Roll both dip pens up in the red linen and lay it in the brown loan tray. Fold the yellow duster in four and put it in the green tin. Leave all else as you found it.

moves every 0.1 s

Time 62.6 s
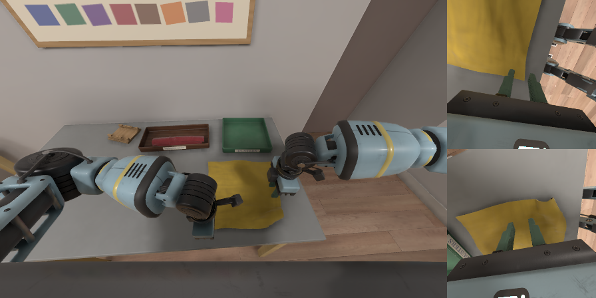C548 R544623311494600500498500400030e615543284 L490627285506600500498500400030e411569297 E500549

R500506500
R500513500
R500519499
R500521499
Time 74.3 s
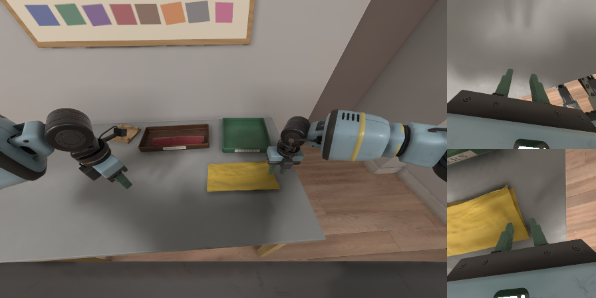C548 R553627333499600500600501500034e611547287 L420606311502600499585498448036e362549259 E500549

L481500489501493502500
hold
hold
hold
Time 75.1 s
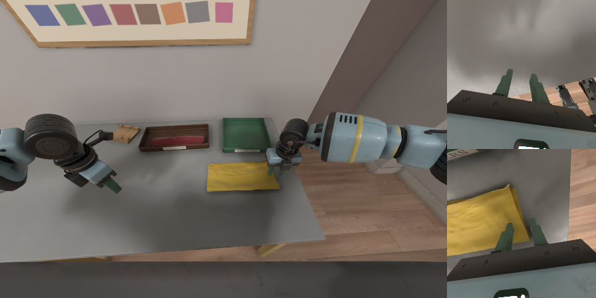C548 R553629333498600500600502501034e611549288 L415606308500600500588500453036e359548254 E500549

R496515501500499500500
R498513500
R499510500
R500507501
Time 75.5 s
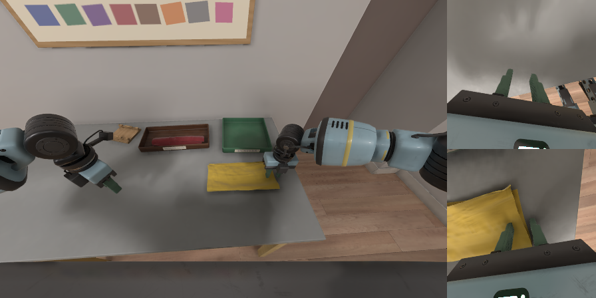C548 R551635334498600500600502502034e609552289 L415606308500600500588500453036e359548254 E500549

R500505500
R500505499
hold
hold
R500504499499500500492
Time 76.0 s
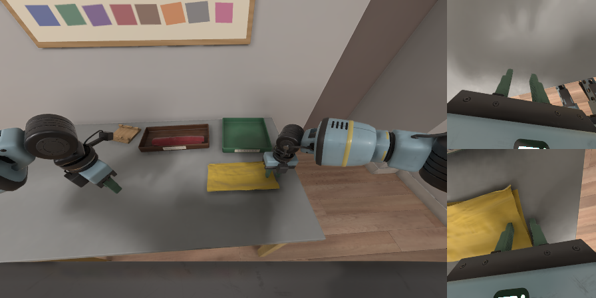C548 R551635334498600501600502502034e609552289 L415606308500600500588500453036e359548255 E500549

R500504500
R501504501500500499487
R502503501
R502503500499500499491
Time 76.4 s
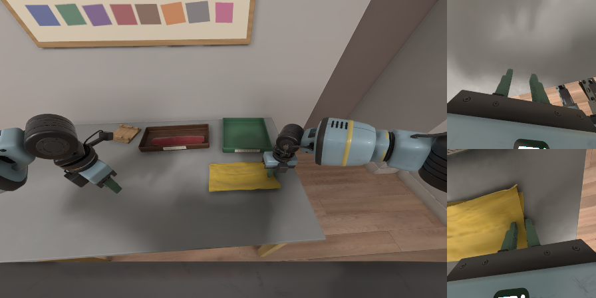C548 R551635334497600500600503502011e609552289 L415606308500600500588500453036e359548255 E500549

R501504501
R501504501500500499495
R501503501
R501504501
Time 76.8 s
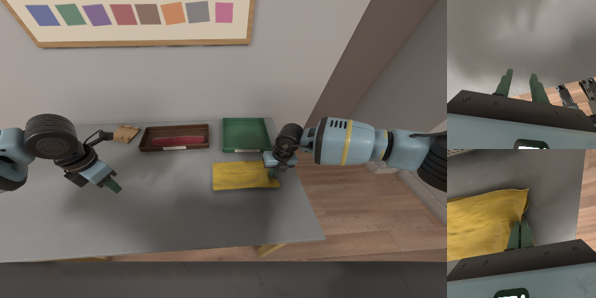C548 R551635335498600500600502503002e608552289 L415606308500600500588500453036e359548255 E500549

hold
R501503500
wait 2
R502502500500500500540
R503501500500500500540
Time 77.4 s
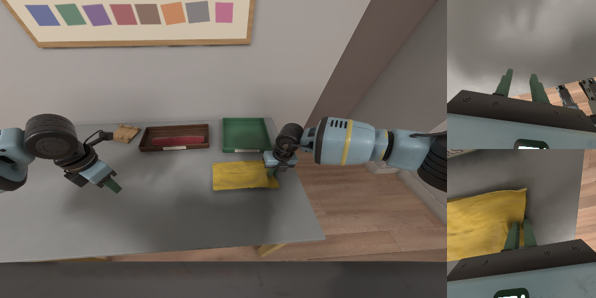C548 R552634335498600500600502503018e608552289 L415606308500600500588500453036e359548255 E500549

R504499500500500500536
R505496500
R506490500
R505485499499501501500
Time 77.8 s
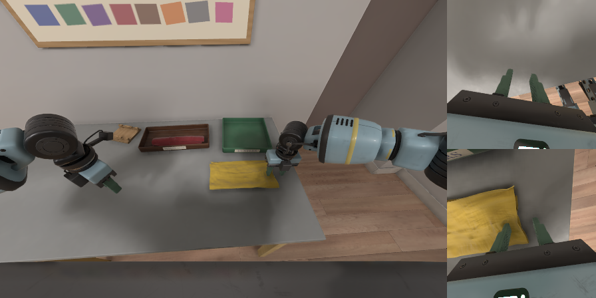C548 R554632335498600500600502503047e610551288 L415606308500600500588500453036e359548254 E500549

R501487499
R498492498
R497496499500500501500
hold
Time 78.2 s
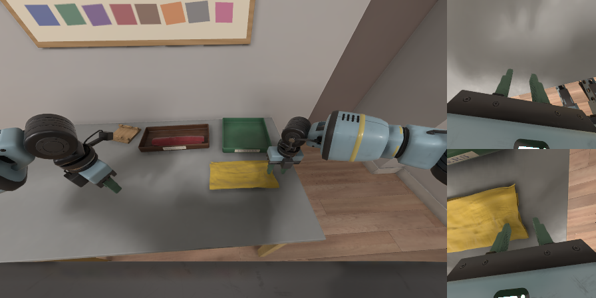C548 R553628334496600500600504502047e611549287 L415606308500600500588500453036e359548254 E500549

hold
hold
R497503501
R492507503
R489511503
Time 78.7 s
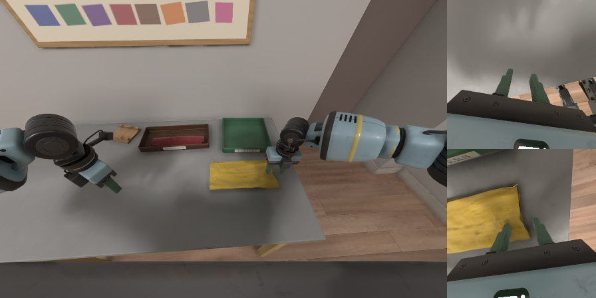C548 R552630335496600500600504502047e610550288 L415606308500600500588500453036e359548255 E500549

R491514503
R495513502
R498510501
R499507500
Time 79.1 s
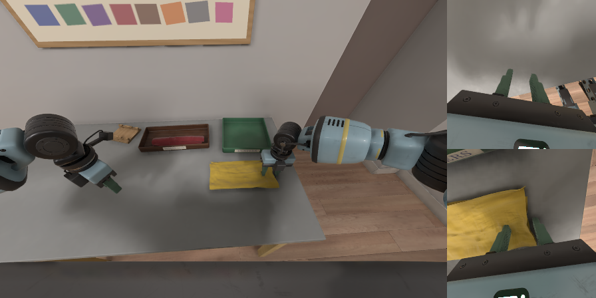C548 R549635336496600500600504502047e607553290 L415606308500600500588500453036e359548254 E500549

R500505500
hold
hold
R500504499
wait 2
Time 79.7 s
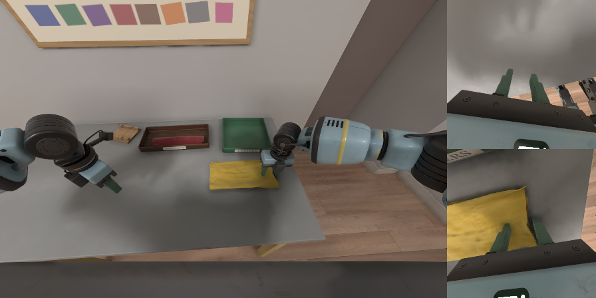C548 R549635336496600500600504502046e607553290 L415606308500600500588500453036e359548255 E500549

R500504500500499500491
hold
R501503500499500499490
R502503501
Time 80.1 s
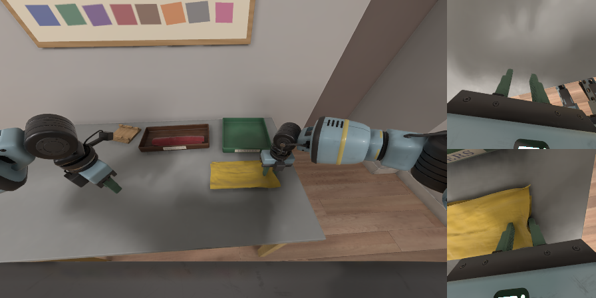C548 R549635336496600500600504502028e607553290 L415606308500600500588500453036e359548255 E500549

R502504501500500499490
R502504501
R502504501500500499491
hold
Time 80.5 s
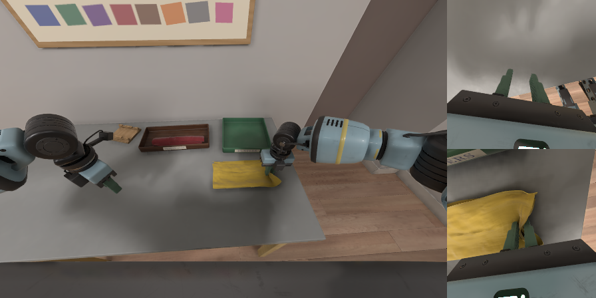C548 R549635337496600500600504503010e606553290 L415606308500600500588500453036e359548255 E500549

R501504501499500499495
R501503501499500499495
R500503501
hold
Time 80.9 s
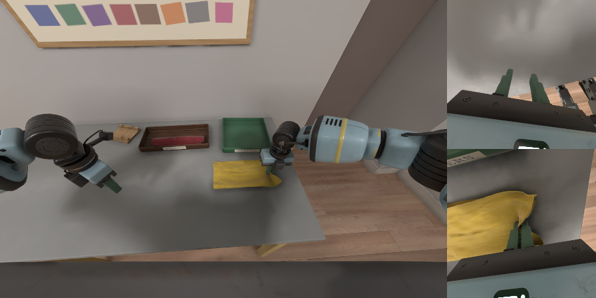C548 R549635337497600500600503503004e606553290 L415606308500600500588500453036e359548255 E500549

hold
hold
R500497500500500499500
R498490500500500498500
R492479500501500496500
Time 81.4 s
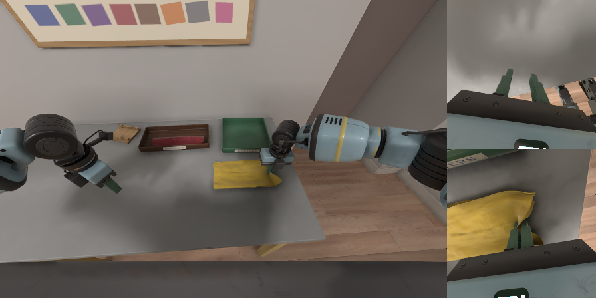C548 R549633337498600500600502503003e605552291 L415606308500600500588500453036e359548254 E500549

R486470499501500494500
R477467499500501493500
R469468499500500492500
R462473499500500492500
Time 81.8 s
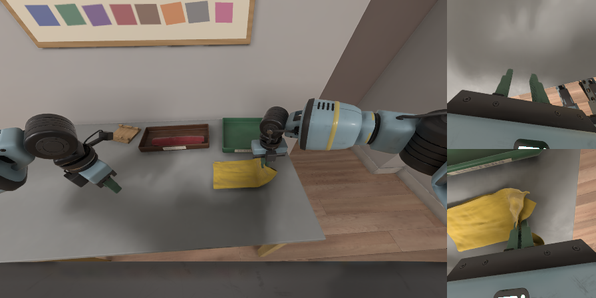C548 R539619337508600500600492502003e597545296 L415606308500600500588500453036e359548254 E500549

R458480499500500492500
R455488499501500492500
R453495498501500492500
R454503498500500493500
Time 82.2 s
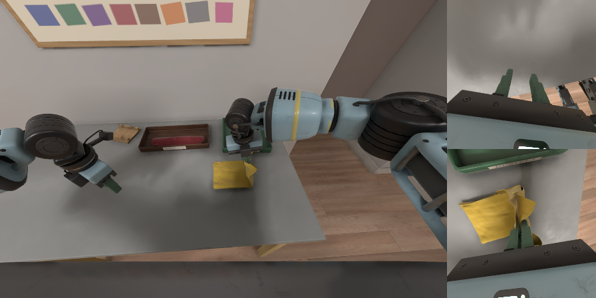C548 R520613336520598501598480502003e576542302 L415606308500600500588500453036e359548255 E500549

R455511498500500493500e442506504
R459519498501500492500
R464525499501500492500
R473529499501500493500
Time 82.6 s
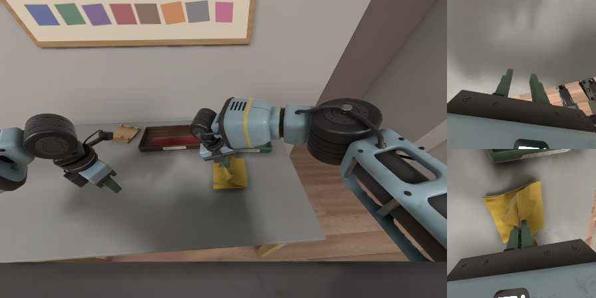C548 R502621336531595500595469502003e551547303 L415606308500600500588500453036e359548254 E500549

R482530499501500494500
R490524500501499495500
R495515500501499497500
R499506500500500499500
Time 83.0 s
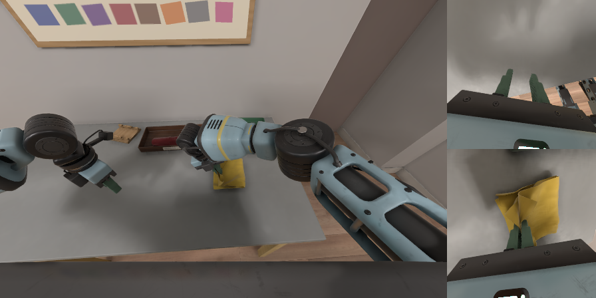C548 R497631336539592501592461502003e539555299 L415606308500600500588500453036e359548254 E500549

R500502500
hold
hold
R500500500500500500527
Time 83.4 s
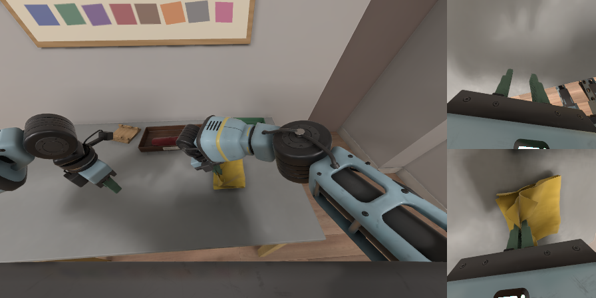C548 R496631336539592501592461502003e538555299 L415606308500600500588500453036e359548254 E500549

R499500500
R496500499500500504500
R493500497500500508500
R488500495500500514500
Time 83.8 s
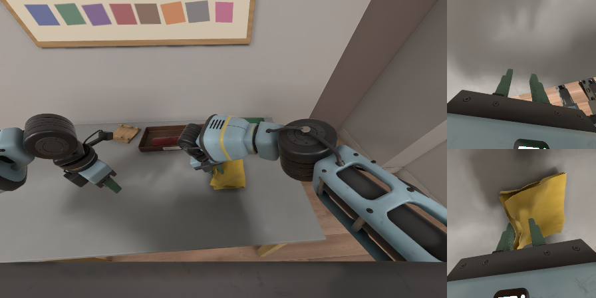C548 R494631335531595501595469502030e541555300 L415606308500600500588500453036e359548254 E500549

R482500493499500519500
R479496492499500520500
R482491492499500517500
R495483496499499512500
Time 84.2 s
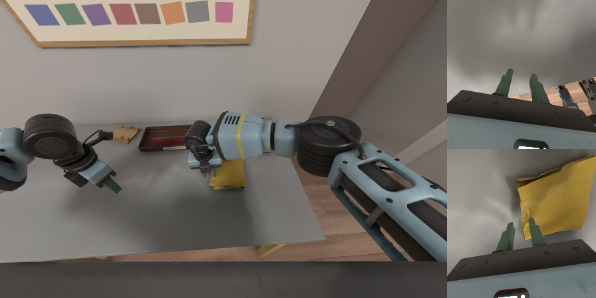C548 R486628332505600500600495502030e551554302 L415606308500600500588500453036e359548254 E500549

R512478500499500507500
R531481505500500504500 L500500500
R546488508500500502506
R552497509
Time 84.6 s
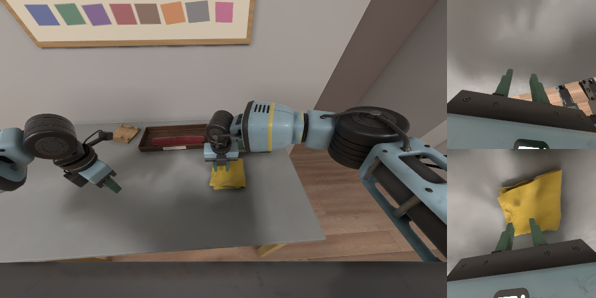C548 R501621334499600501600501502036e568550303 L415606308500600500588500453036e359548254 E500549

R550503509
R540507507
R526508504
R512505502
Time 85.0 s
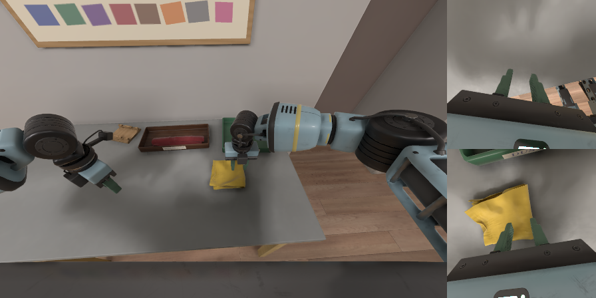C548 R516624336499600501600501503036e582550300 L415606308500600500588500453036e359548254 E500549

R504502501
hold
hold
R503504500
R509511501499500501500
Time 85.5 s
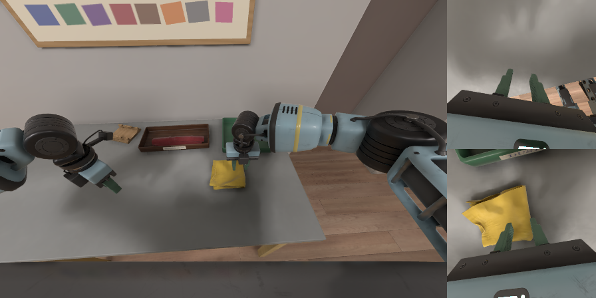C548 R517625336499600501600501503036e583550300 L415606308500600500588500453036e359548254 E500549

R512518501
R510521501
R505519500
R502515500
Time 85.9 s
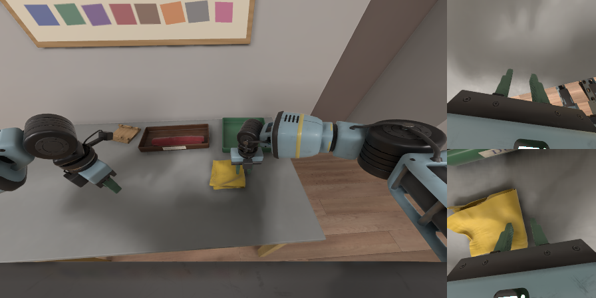C548 R521633337498600499600502503036e585555299 L415606308500600500588500453036e359548254 E500549

R500510500
R500506500
hold
R500505500
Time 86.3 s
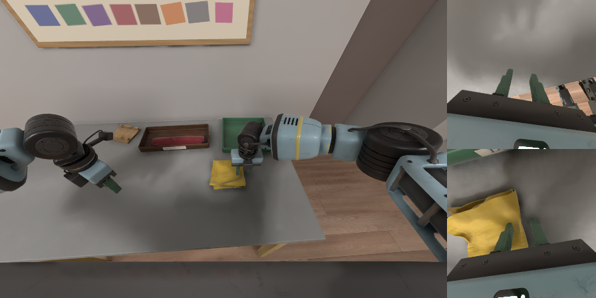C548 R521634337498600500600502503036e585556299 L415606308500600500588500453036e359548255 E500549

R500504500
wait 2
R500504500500501499491
hold
R501503501500500499487
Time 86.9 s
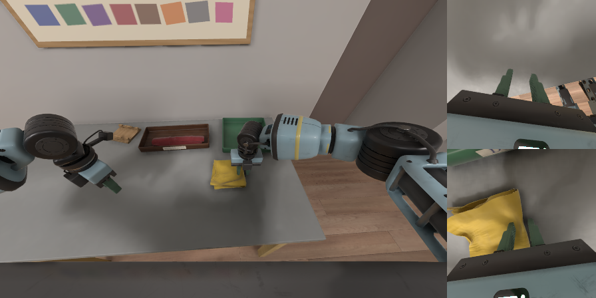C548 R521634337498600500600502502027e585556299 L415606308500600500588500453036e359548255 E500549

hold
R502503501500500499491
R501503501
R500504501500500500495
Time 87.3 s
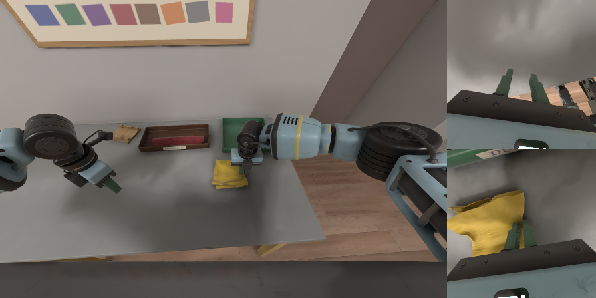C548 R521634338498600500600502502011e585556299 L415606308500600500588500453036e359548255 E500549

R500504502500500500495
R500503501
hold
hold
R500503500500500499490
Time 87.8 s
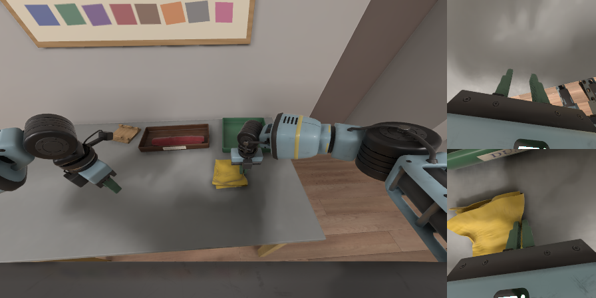C548 R521634338498600500600502502006e585556299 L415606308500600500588500453036e359548254 E500549

hold
hold
hold
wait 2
R499496499
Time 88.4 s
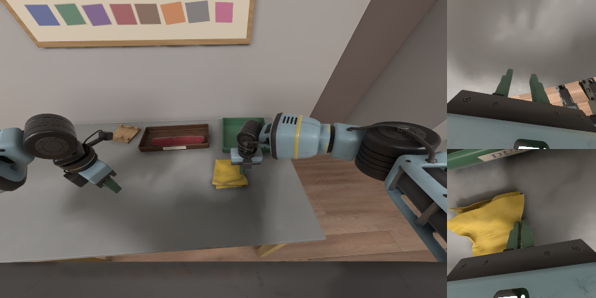C548 R521634338498600500600502502005e584556299 L415606308500600500588500453036e359548254 E500549

R496488499
R491476500
R487466500
R484459500
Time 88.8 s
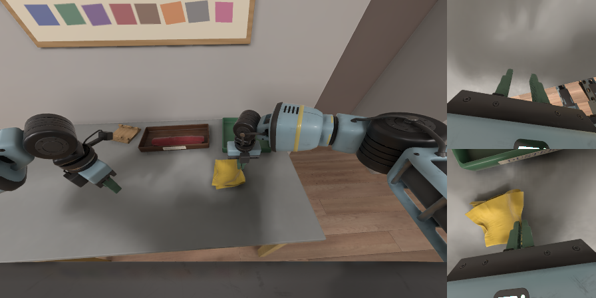C548 R517622338498600500600502502004e583551300 L415606308500600500588500453036e359548254 E500549

R481455501
R483452506
R489452513
R498456524
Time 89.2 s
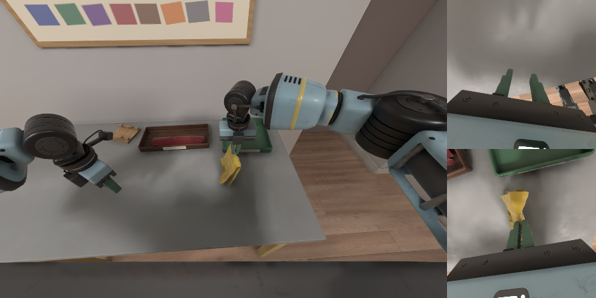C548 R511602342498600500600502502004e578541302 L415606308500600500588500453036e359548254 E500549

R504462535502501501500
R508475547505501501500
R511487556508501501500
R511495559510501501500
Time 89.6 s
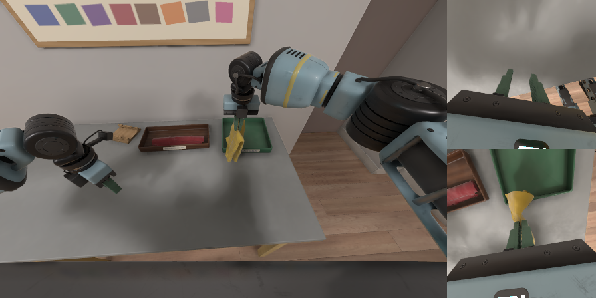C548 R515592363497600508600503501004e571537303 L415606308500600500588500453036e359548254 E500549

R511499559510501500500
R509501547509501500500
R507501534507501500500
R504501519504500500500
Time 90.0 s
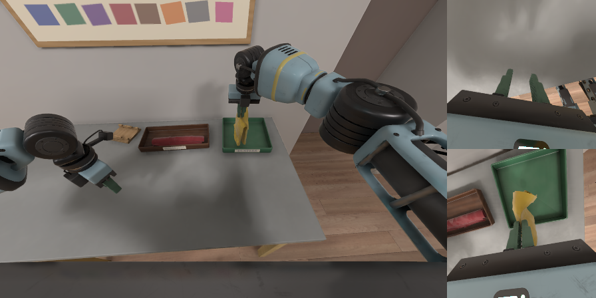C548 R519592381497598518600503500004e559538303 L415606308500600500588500453036e359548254 E500549

R501501507
R500501501501500500500
hold
hold
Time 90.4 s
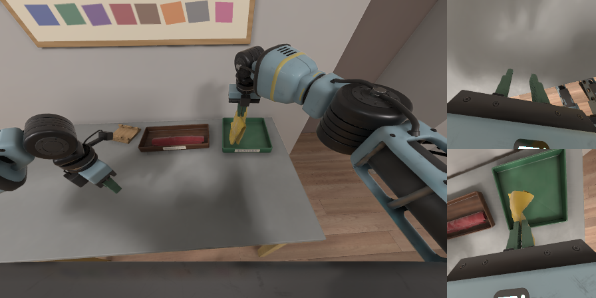C548 R519592382497598519600504500004e558539303 L415606308500600500588500453036e359548254 E500549

R500500500
hold
B502504500
B504511500
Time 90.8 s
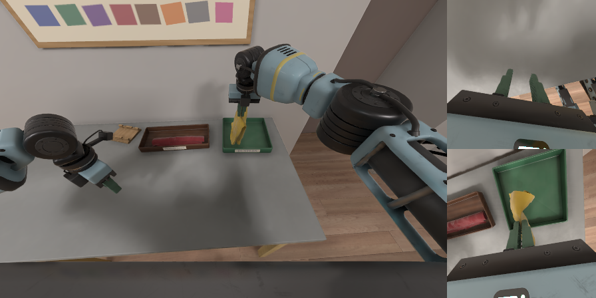C548 R519592382496598519600504500004e558539303 L414606308500600500588500453036e359548254 E500549

B507519500
B509525500
B511530500
B512532500
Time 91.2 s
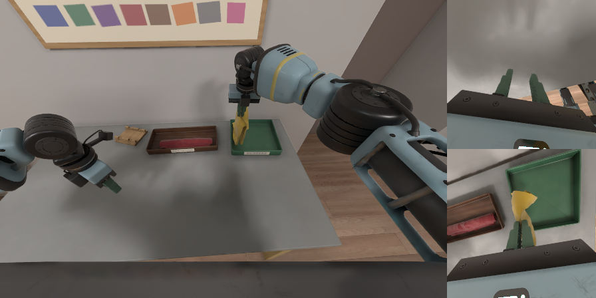C548 R519592382496598519600504500004e560539303 L415606308500600500588500453036e361548254 E500549

B511532500
B511530500
B510527500
B508521500
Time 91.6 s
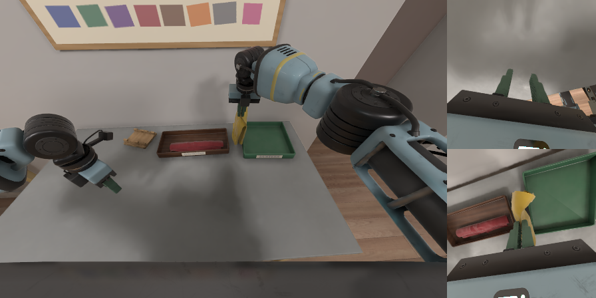C548 R519592382497598519600503500004e559539303 L415606308500600500588500453036e361548254 E500549

B505514500
B502506500
hold
hold
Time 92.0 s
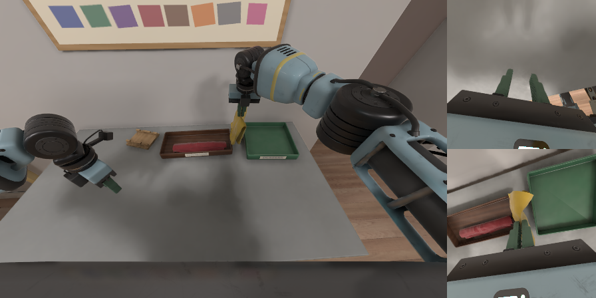C548 R519592382497598519600503500004e558539303 L415606308500600500588500453036e359548254 E500549

hold
hold
hold
hold
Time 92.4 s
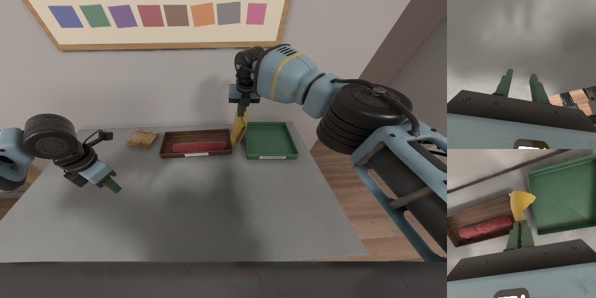C548 R519592382497598519600503500004e558539303 L415606308500600500588500453036e359548254 E500549

hold
hold
hold
hold
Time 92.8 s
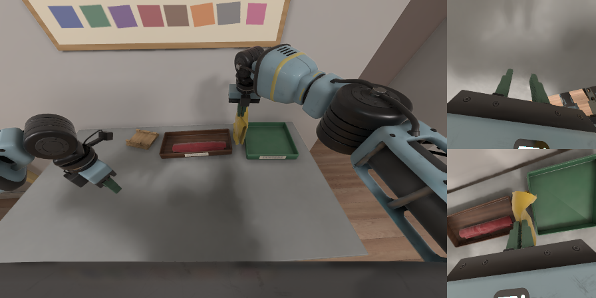C548 R519592382497598519600504500004e558539303 L415606308500600500588500453036e359548254 E500549

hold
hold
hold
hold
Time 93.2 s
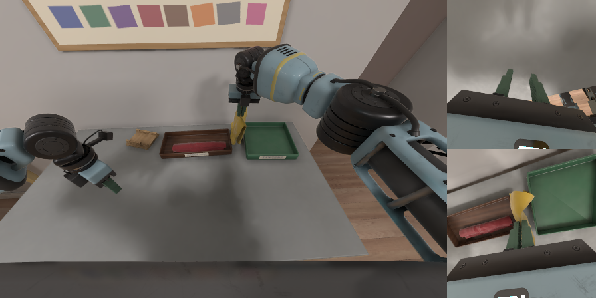C548 R519592382497598519600504500004e558539303 L415606308500600500588500453036e359548254 E500549

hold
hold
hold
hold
